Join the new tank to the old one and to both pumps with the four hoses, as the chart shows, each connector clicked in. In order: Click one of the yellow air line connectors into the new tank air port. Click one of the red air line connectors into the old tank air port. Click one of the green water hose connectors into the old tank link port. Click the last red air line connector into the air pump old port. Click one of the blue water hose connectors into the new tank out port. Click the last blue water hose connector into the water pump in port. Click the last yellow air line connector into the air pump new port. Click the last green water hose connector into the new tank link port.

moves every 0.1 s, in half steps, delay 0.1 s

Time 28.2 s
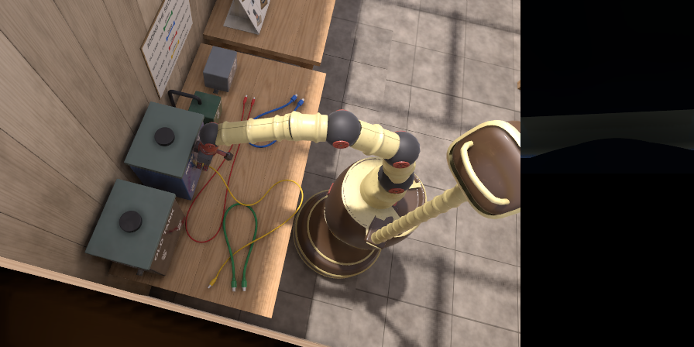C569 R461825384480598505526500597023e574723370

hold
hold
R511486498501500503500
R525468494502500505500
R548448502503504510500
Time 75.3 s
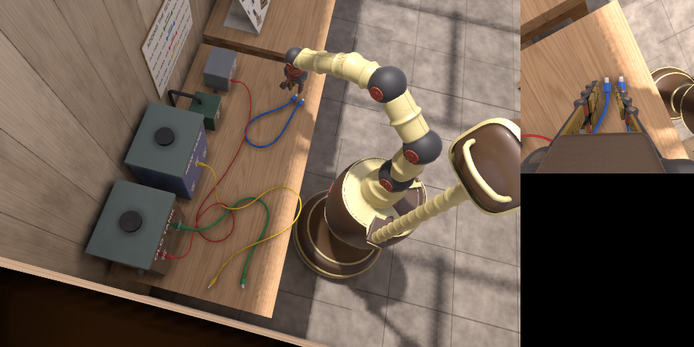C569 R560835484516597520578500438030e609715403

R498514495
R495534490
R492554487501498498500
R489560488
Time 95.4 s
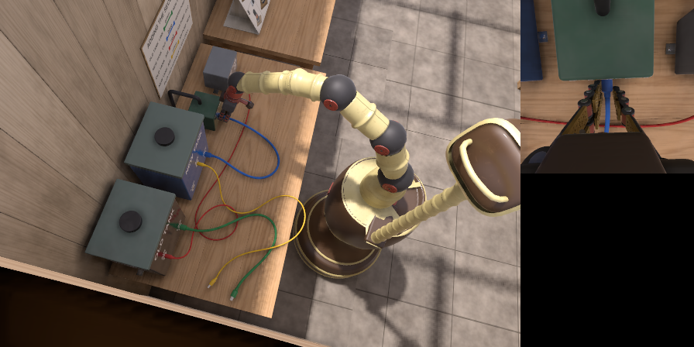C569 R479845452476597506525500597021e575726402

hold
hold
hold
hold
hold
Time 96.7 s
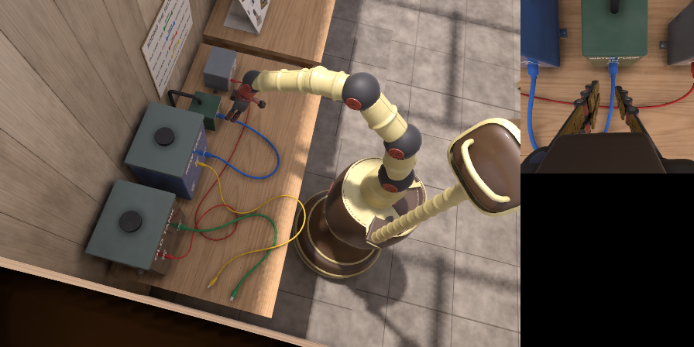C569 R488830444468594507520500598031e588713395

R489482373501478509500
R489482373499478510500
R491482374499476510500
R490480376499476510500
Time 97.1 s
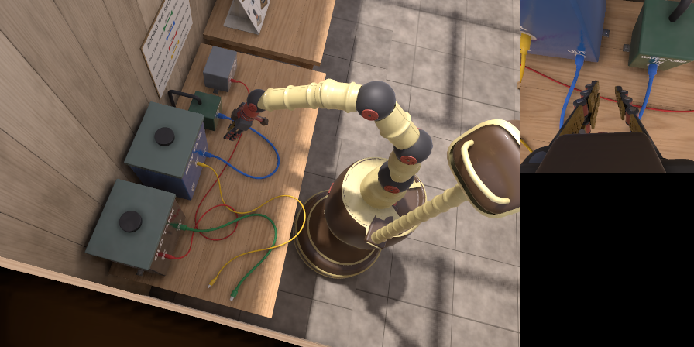C569 R486827418461592503505500600031e594707384

R491482374499476510500
R489482373496476511500
R489482373497476509500
R489486373497476508500
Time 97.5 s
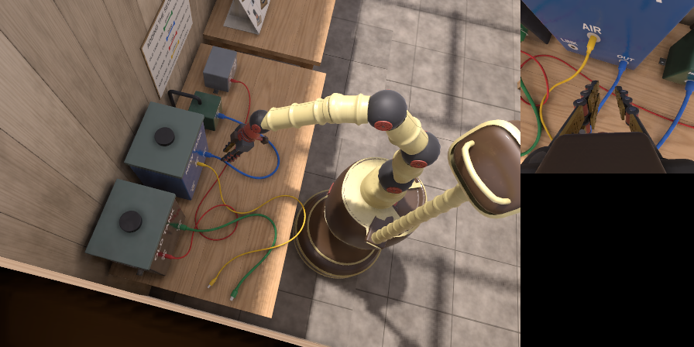C569 R484824391454589495488499599031e599704375

R489488373496476505500
R491494372497476503495
R489498371497476501500
R489500371499474497500
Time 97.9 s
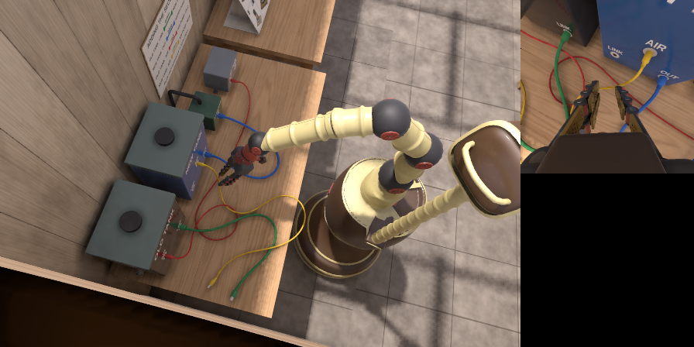C569 R481822364453587487472499596031e601703367

R489504373499474496500
R491508374500476494500
R491512374503476492500
R491514374504476489500
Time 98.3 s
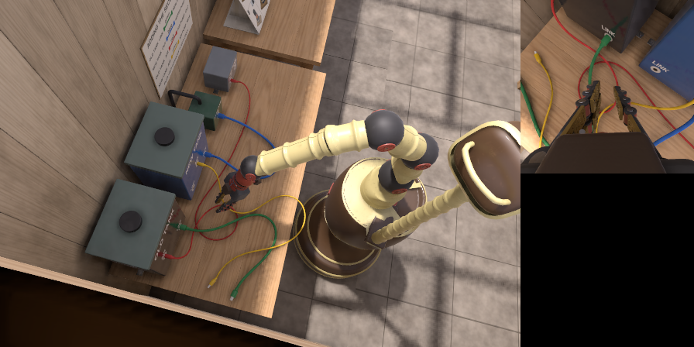C569 R479824338459589481456499590026e596705360

R491518374505476487500
R490518376506476487500
R492520377506476489500
R492518377506478489500
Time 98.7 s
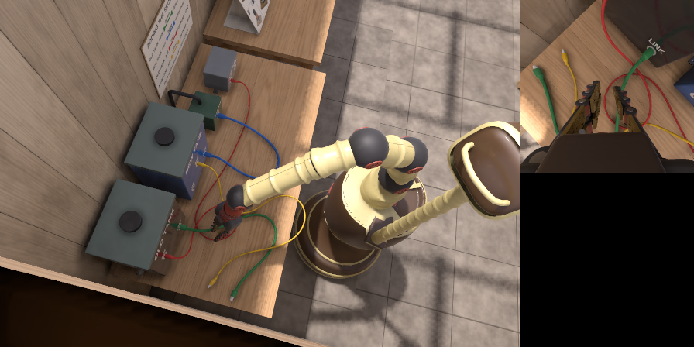C569 R477829312471594480441499581026e586710349

R494518377508478490500
R491516378508478490500
R492518387508478490500
R494514407507482492500
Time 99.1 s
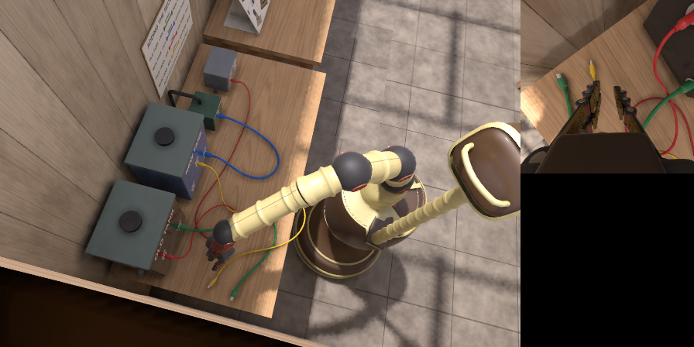C569 R474833286482597482429500571026e576719336

R499508436503488497500
R500500462501492498500
R501498484
R501498492500498500500
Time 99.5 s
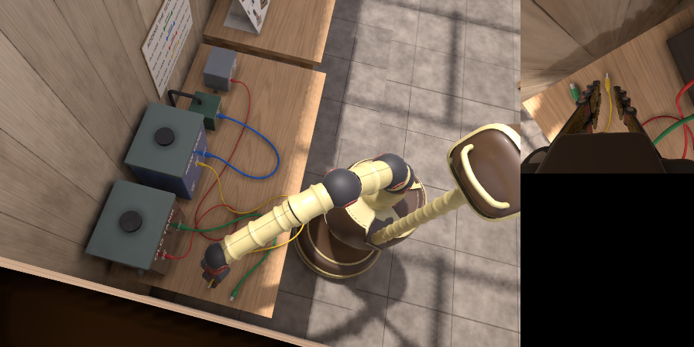C569 R474835273488598485424500565026e570726327

hold
hold
hold
hold
hold
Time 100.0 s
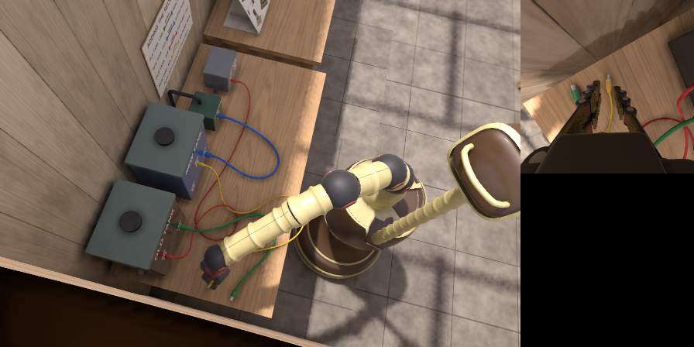C569 R473836273487598485423500564026e570727326

R503514503
R504534508
R507556511503502499500
R507560511503502499500
R506558508503500499500
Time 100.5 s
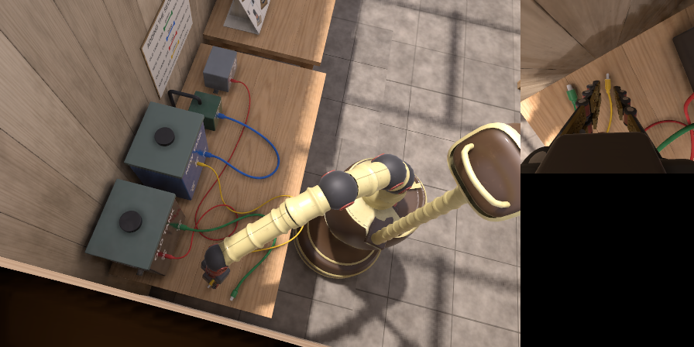C569 R474843274488598485424500565026e568730326

R504546506
R504534501
R504524501
R504512501
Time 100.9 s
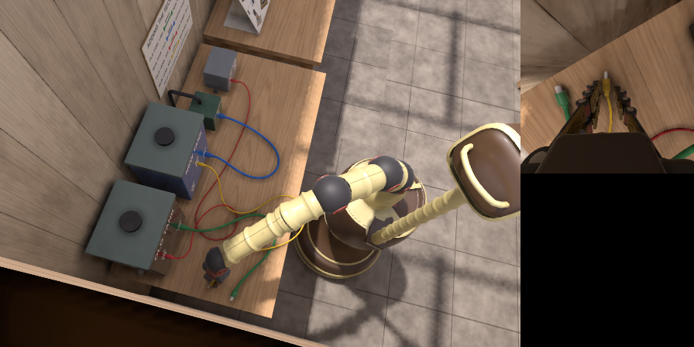C569 R474854275489598486424500565026e565735325

hold
R502500501500500500474
hold
hold
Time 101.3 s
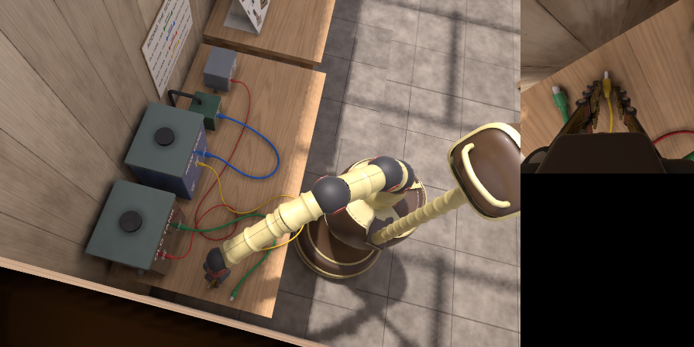C569 R474855275489598486424500565026e565736324

hold
hold
hold
hold
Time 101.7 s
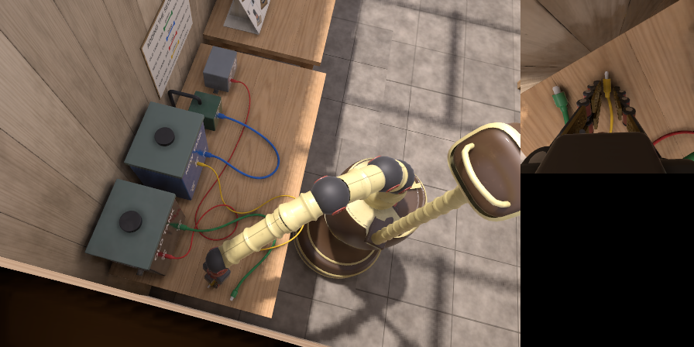C569 R474855275489598486424501565020e565736324

hold
hold
hold
hold
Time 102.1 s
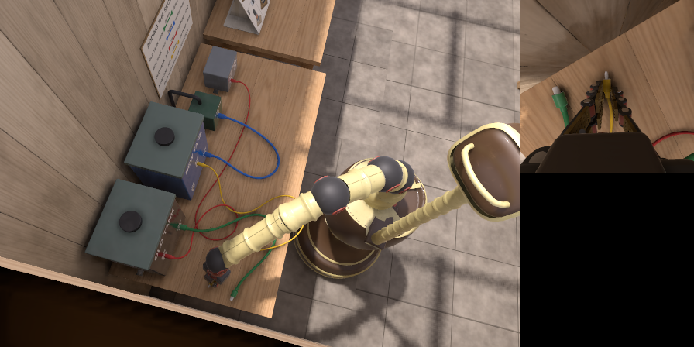C569 R474856275489598486424500565014e565736324

hold
R503472503501504503500
R504446506501508503500
R506414519499512502500
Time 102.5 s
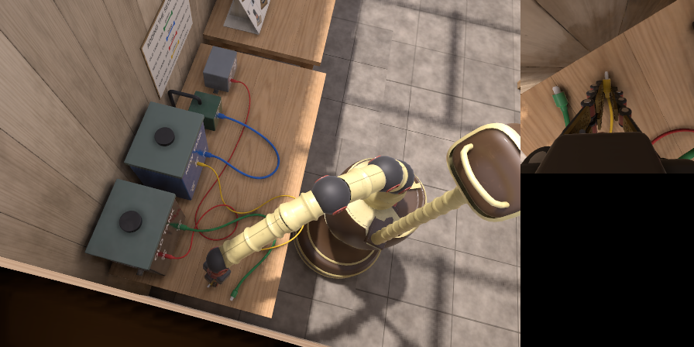C569 R474853275488598487425499566014e565735324

R510408544497514501500
R516430582494516504500
R522466613494516506500
R526488627493516508500
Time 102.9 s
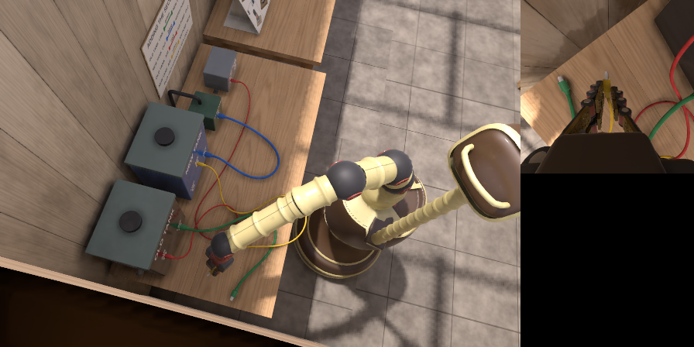C569 R476838287484598485432500574014e573723331

R523490629493514508500
R525490629495514509500
R525490629495516509500
R526490627495516509500
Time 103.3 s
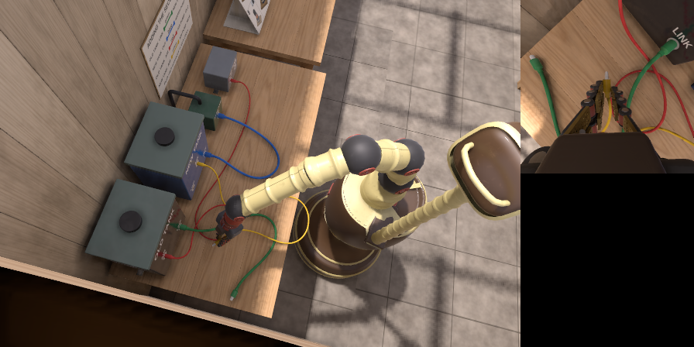C569 R481837314475595482440500580014e582714346

R525490629495516509500
R525492629495516509500
R525492629497514509500
R525492629496514511500
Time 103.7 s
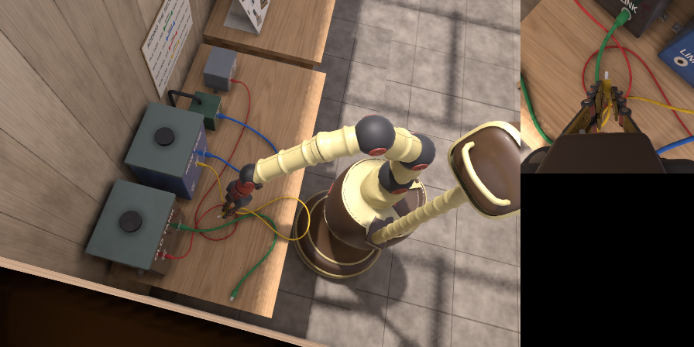C569 R486836341467592480450500587014e591708358

R523490629496516511500
R525492629497516509500
R523492629497516508500
R525494629498516506500
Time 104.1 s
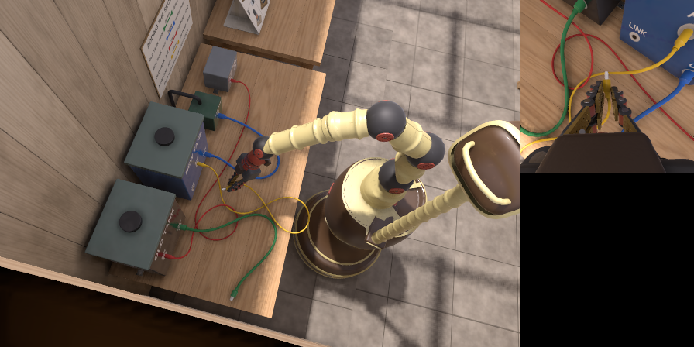C569 R490835368458589481459500591014e599707368

R525494629500516506500
R525496629501516504500
R525496631502516501500
R525498631501516498500
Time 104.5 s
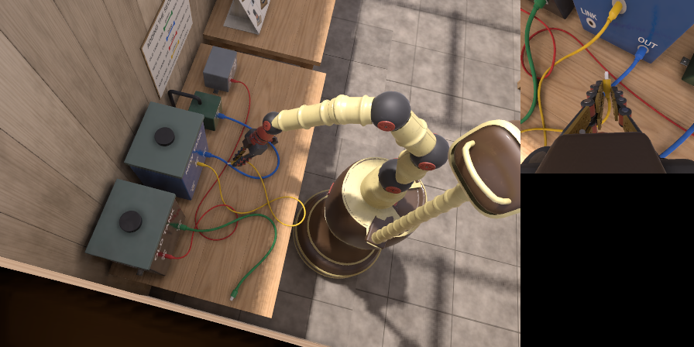C569 R495834395452587485470500595014e604708376

R523498631501516496500
R525500629503516492500
R525500629505516491500
R525504629503516491500
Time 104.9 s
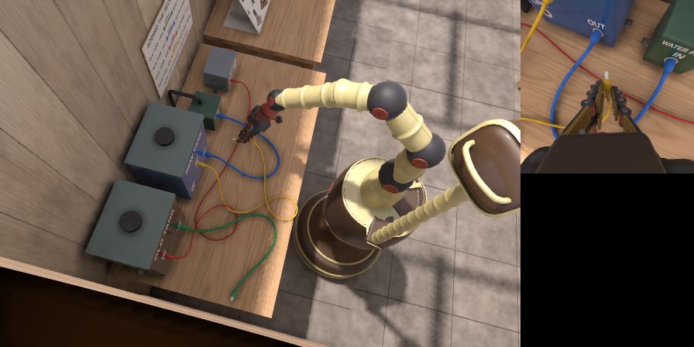C569 R500834422454588490480501598014e603709386

R525504631504516489500
R525502631504514489500
R525502631504514489500
R525502629501516490500
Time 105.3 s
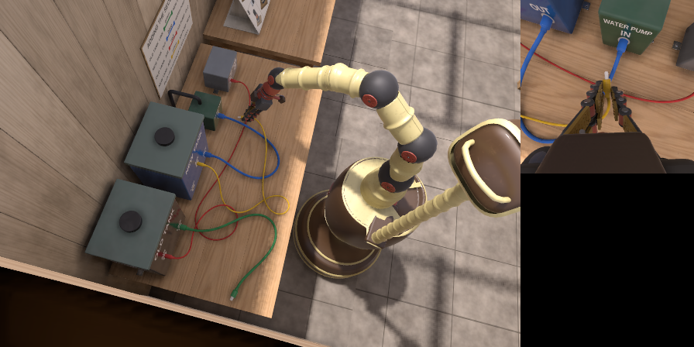C569 R505836449460592496490500600014e600712397

R523502629501516490500
R523502629502516488500
R525502631502516488500
R525502631502516488500
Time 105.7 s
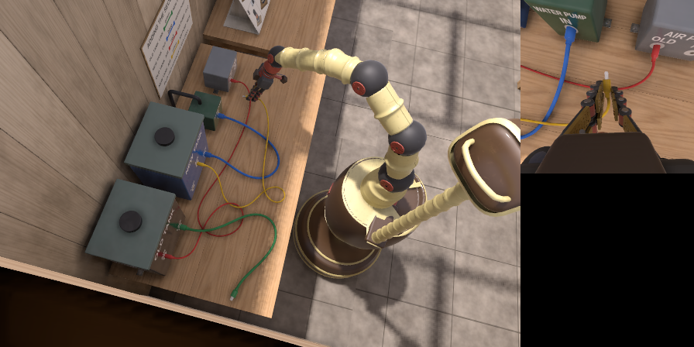C569 R510837477467594500501501600014e597718410

R523502629501516490500
R522502626503516491500
R518506620501516490500
R495516594502516488500
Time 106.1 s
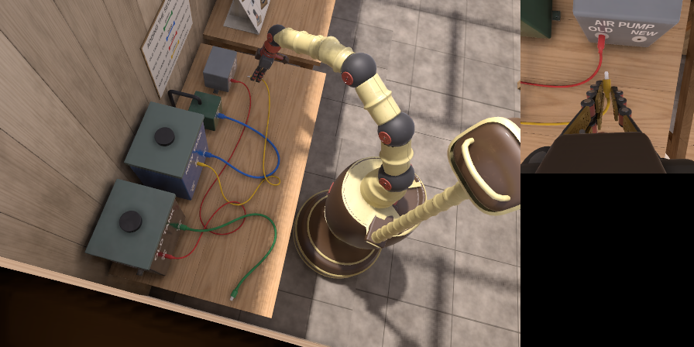C569 R515838504474597503513501599014e594727425

R470528564501518485500
R459528532502516488500
R464520511503510492500
R477508500501506496500
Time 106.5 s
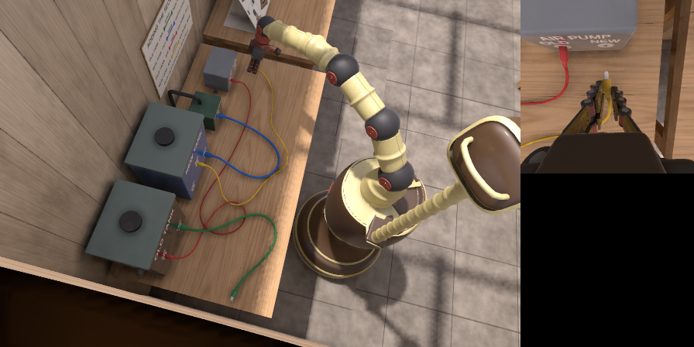C569 R510844517484599504524500597014e586742435

R490502499
R496498499
R499498497
hold
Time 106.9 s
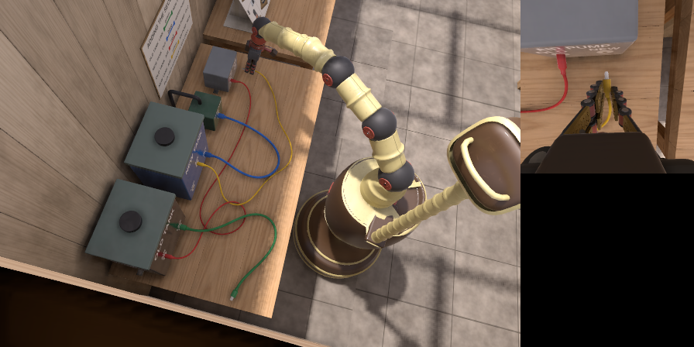C569 R507845517485599504525500597014e583746436

hold
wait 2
R499496496
R500496494
hold
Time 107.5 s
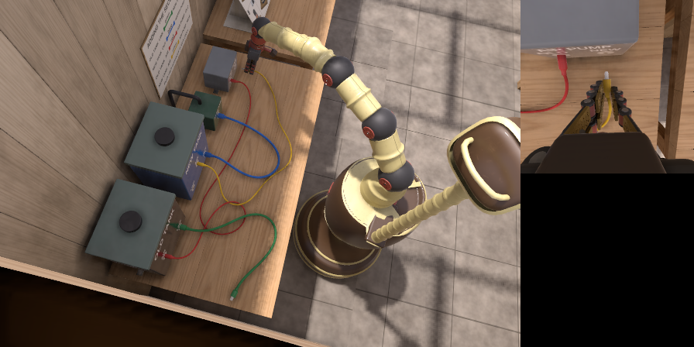C569 R507845517485599504525500597014e583746436

hold
hold
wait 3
R484494503
R465492509
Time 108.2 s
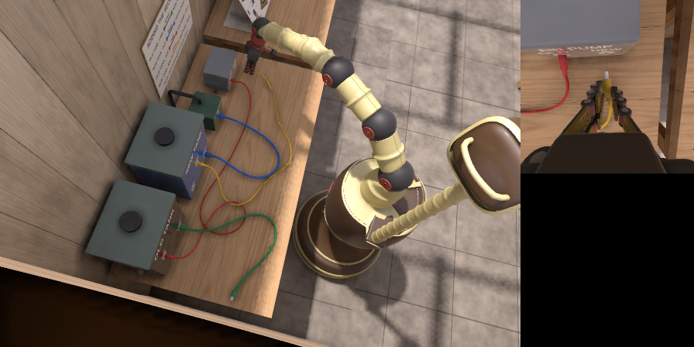C569 R507845516485599504525500597014e583746436

R461494510
R466498507500498500500
R473496505
R477492505501500503500
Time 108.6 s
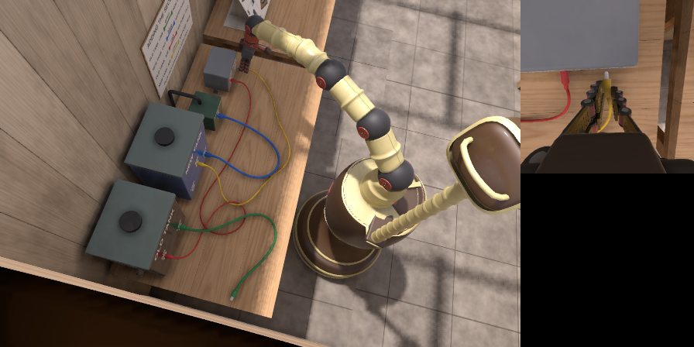C569 R500845519485599504525500597014e578753438

R476494502501500504500
R473494504502500505500
R478494503
hold
